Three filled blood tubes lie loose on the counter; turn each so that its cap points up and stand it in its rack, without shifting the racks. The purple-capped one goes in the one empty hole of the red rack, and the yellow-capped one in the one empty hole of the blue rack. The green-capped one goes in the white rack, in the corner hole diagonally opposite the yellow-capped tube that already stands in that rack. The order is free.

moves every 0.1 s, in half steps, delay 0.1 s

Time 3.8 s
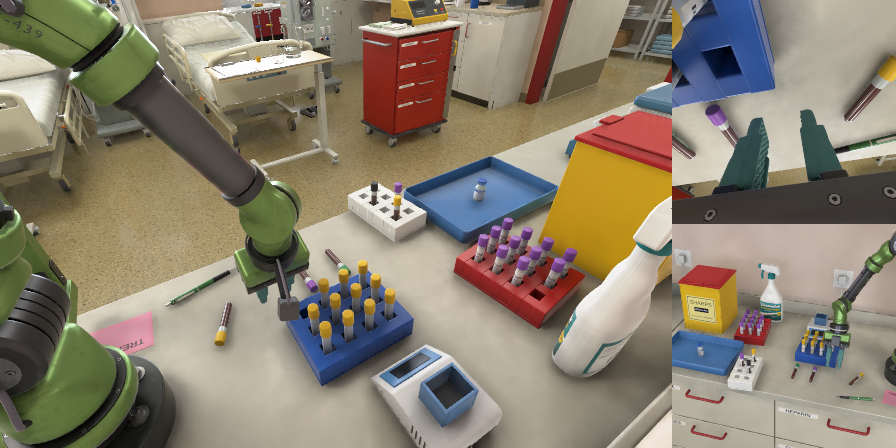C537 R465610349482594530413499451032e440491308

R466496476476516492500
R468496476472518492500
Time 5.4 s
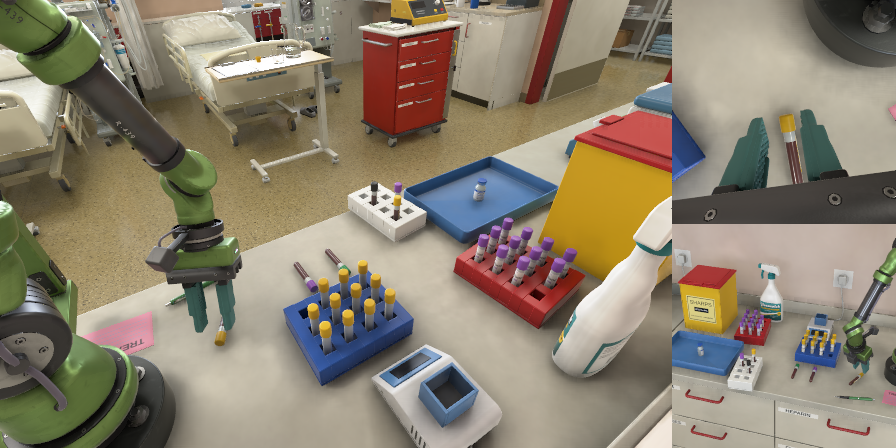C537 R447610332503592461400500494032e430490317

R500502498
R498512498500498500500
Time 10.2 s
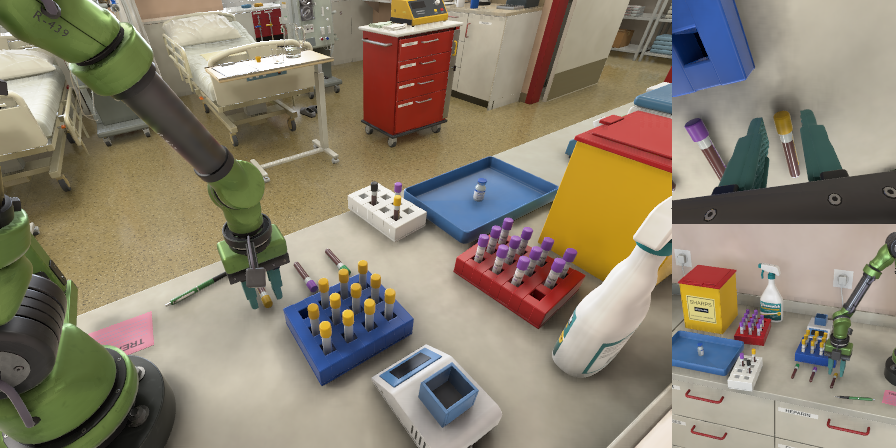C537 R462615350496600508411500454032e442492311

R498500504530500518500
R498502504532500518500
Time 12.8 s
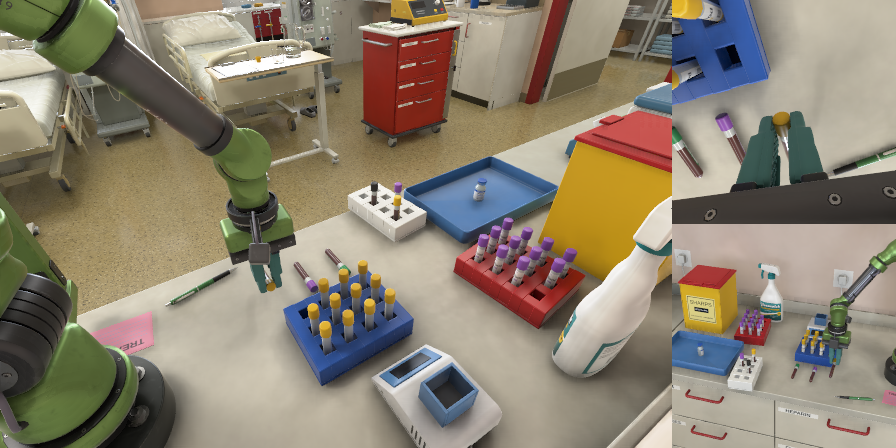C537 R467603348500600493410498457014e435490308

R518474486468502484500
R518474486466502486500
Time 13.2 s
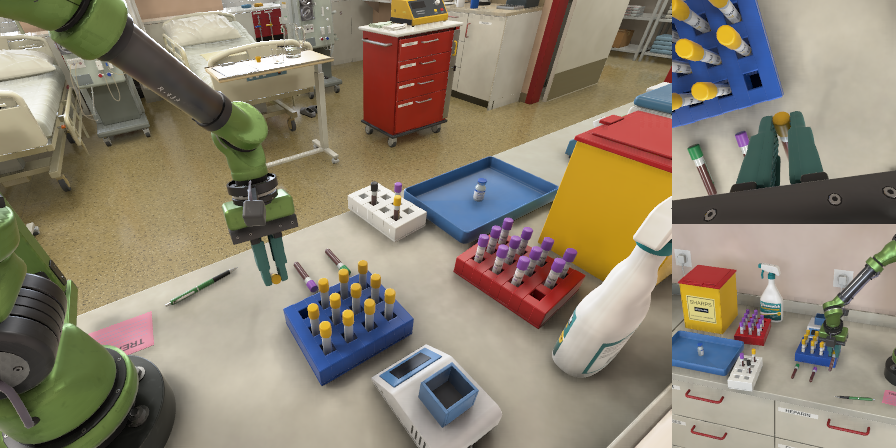C537 R471597345511594469409497459014e437491312

R520478486468502484500
R520478486466502486500
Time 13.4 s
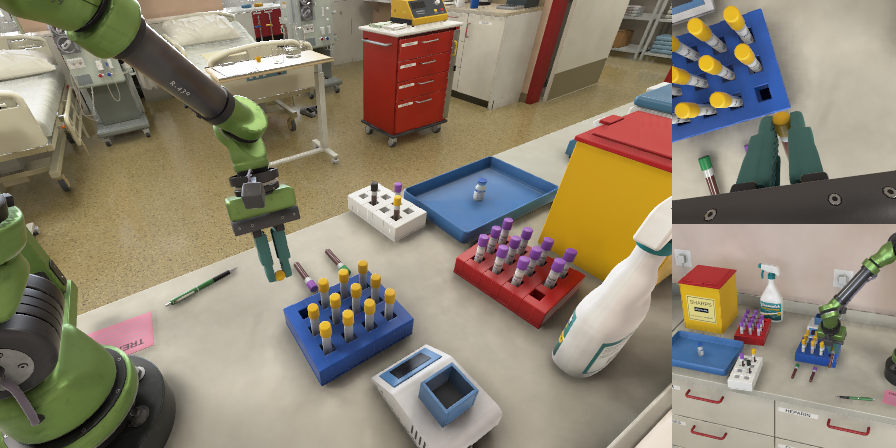C537 R473595344516589458408498460014e439492315

R518480486466504486500
R516482488468504484500
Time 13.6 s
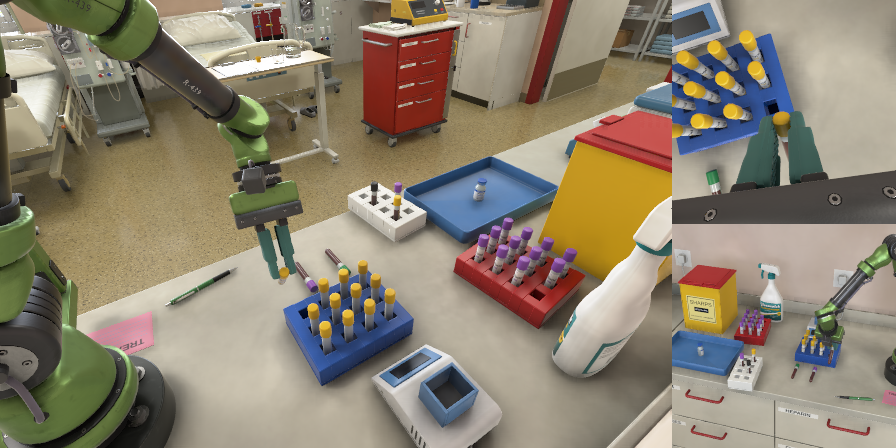C537 R475592342520582446408498462014e441494319

R516484488468502486500
R516486488466502486500
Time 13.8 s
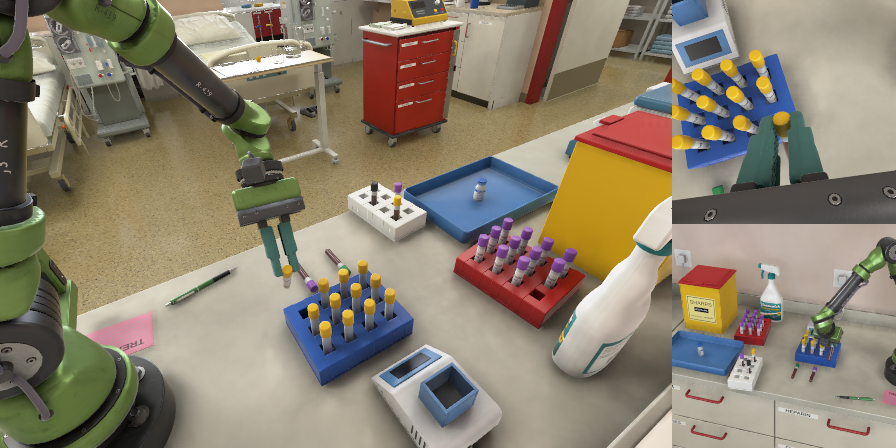C537 R477590340525571434407498463014e444496323

R516488488466502486500
R514490490468502486500
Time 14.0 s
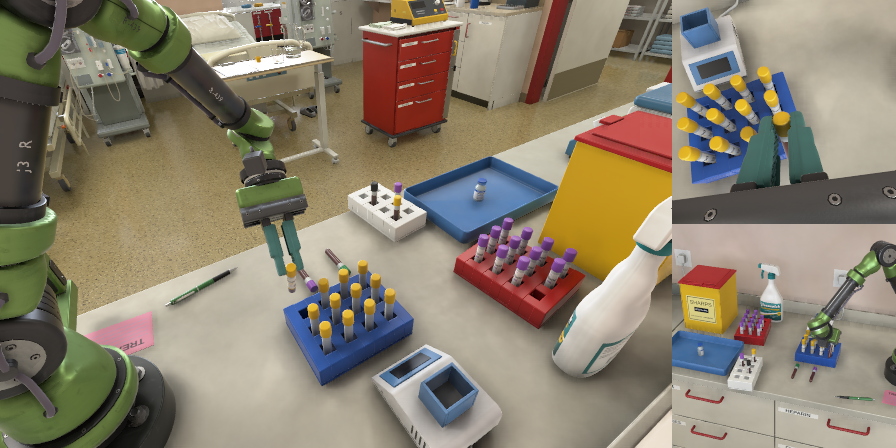C537 R479589339527563427407499464014e446499328

R512494490468502486500
R510500490470502486500
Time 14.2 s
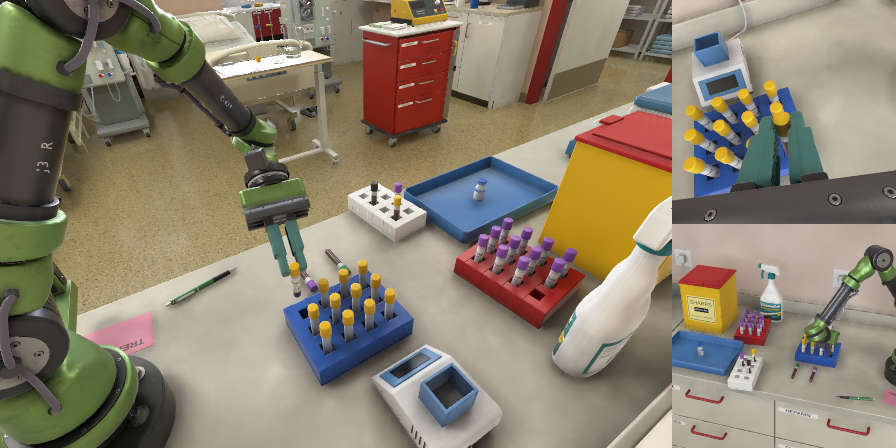C537 R480588338529553420406499465014e447502333

R510506492474500488500
R506506496484500492500
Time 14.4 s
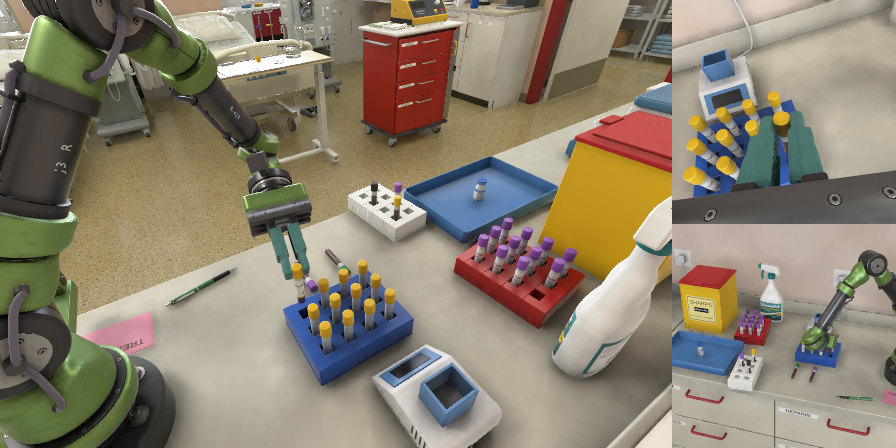C537 R481589337532541415406500465014e449505338

R502502498
hold
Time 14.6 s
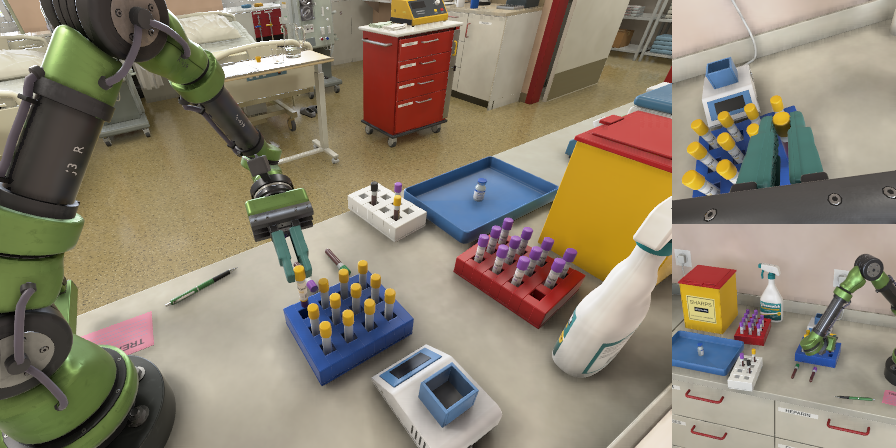C537 R481589337532540414406501466014e449506339

hold
R498510500500500502500
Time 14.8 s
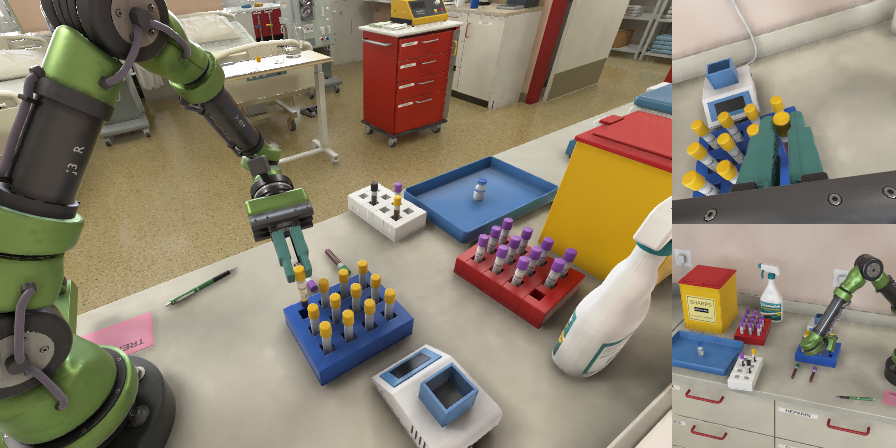C537 R481589337532540414406501465014e449506339

R498520500
R500526500
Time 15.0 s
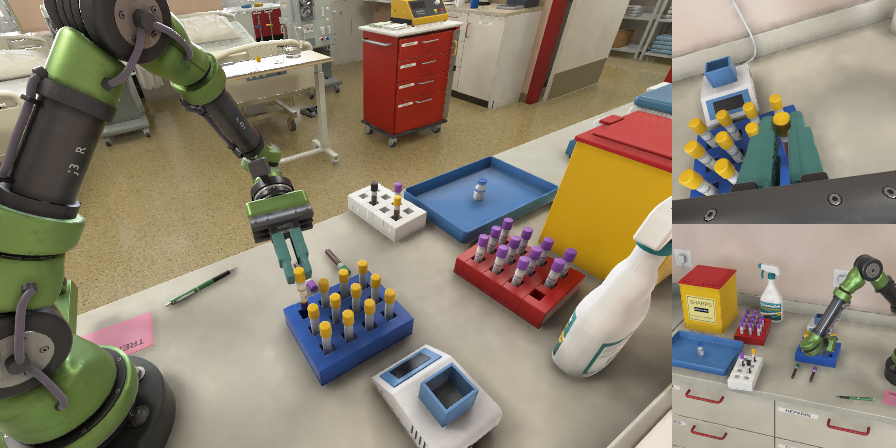C537 R481591337532540414406500466014e450507340

R500530500
R500532500
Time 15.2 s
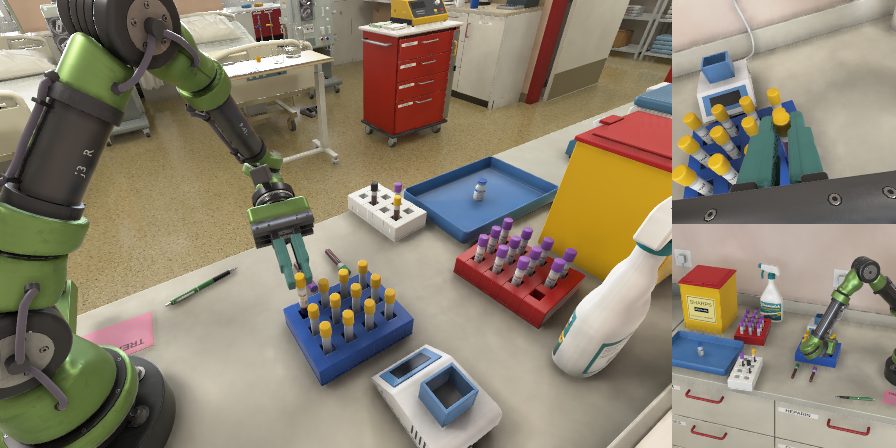C537 R481595337531540414406500466014e451509342

R500530500
R500526500e518516506
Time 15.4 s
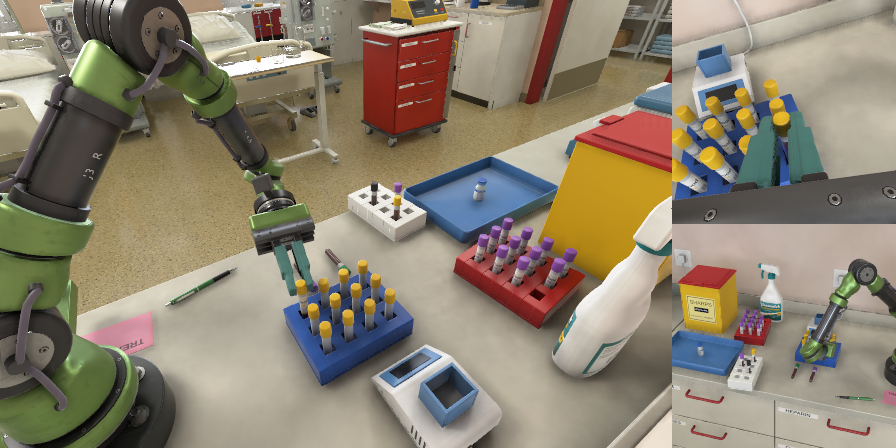C537 R481598337531540414406500466014e452511343

R500520500
R500510500
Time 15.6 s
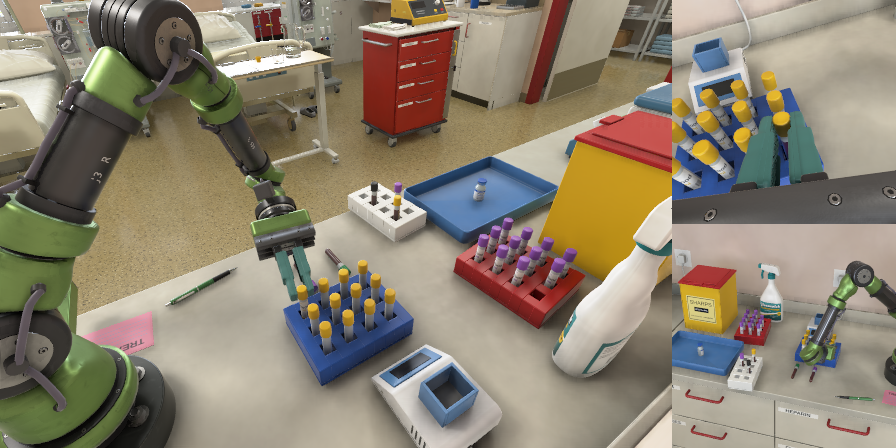C537 R481600337531540414406500466014e454513344

hold
hold
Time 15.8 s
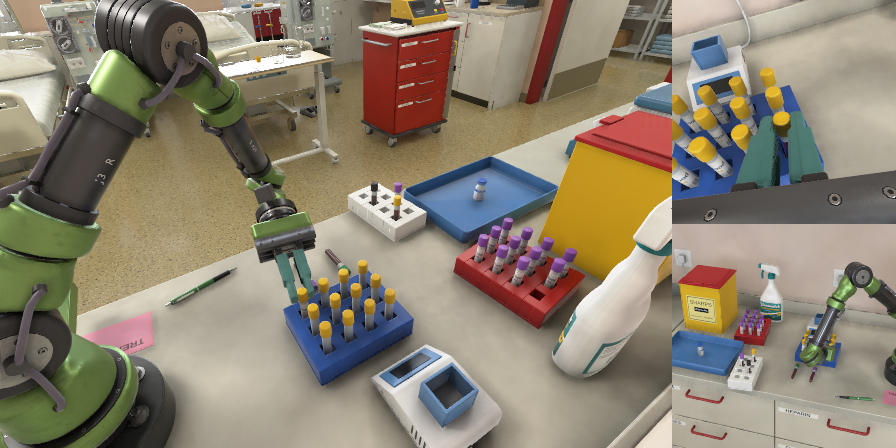C537 R481601337532540414406500465014e455513344

R500500500500500500508
hold
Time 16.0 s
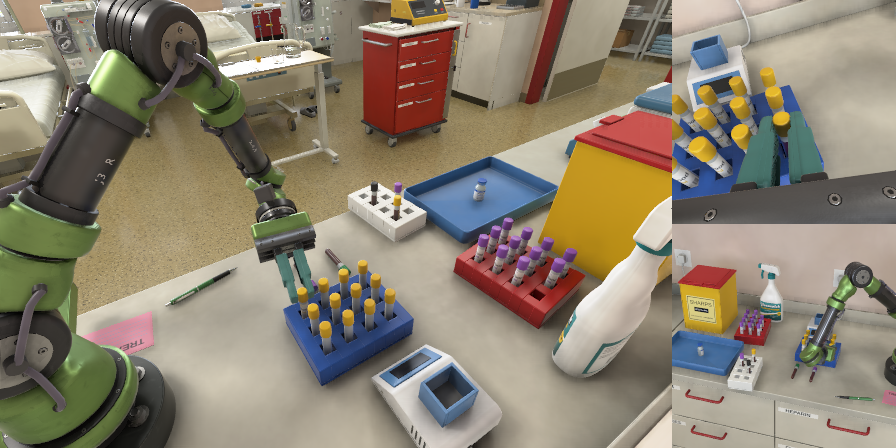C537 R481601337532540414406500465014e455513344

hold
hold
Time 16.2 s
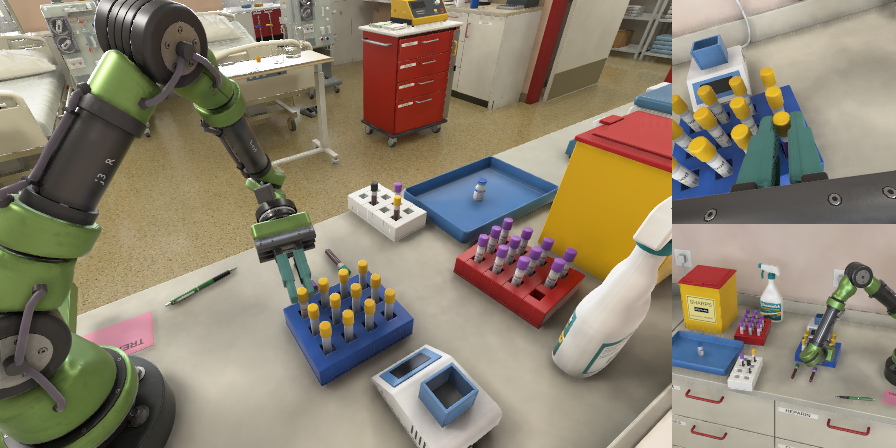C537 R481601337532540414406500465014e455513344

hold
hold
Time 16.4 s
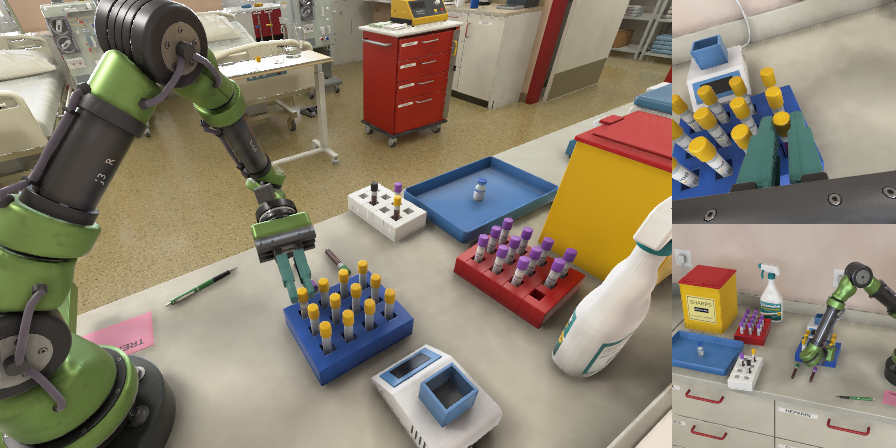C537 R481601337532540414406500465014e455513344

hold
hold
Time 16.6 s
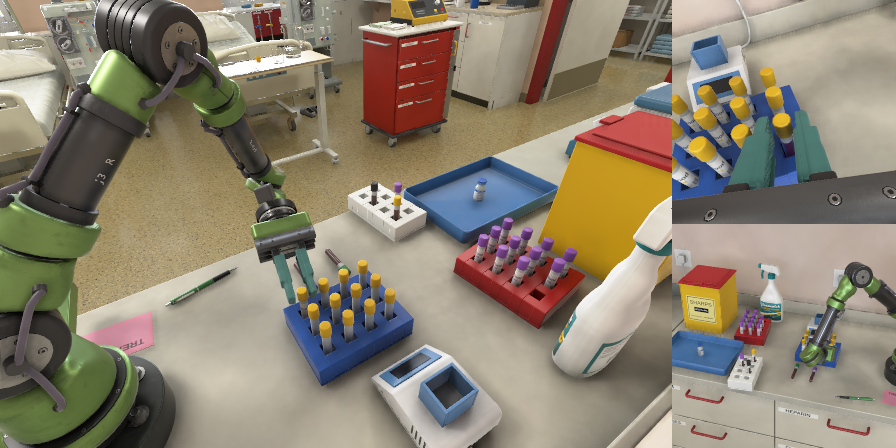C537 R481601337532540414406500465022e455513344

R498498504
R494490522502500502500
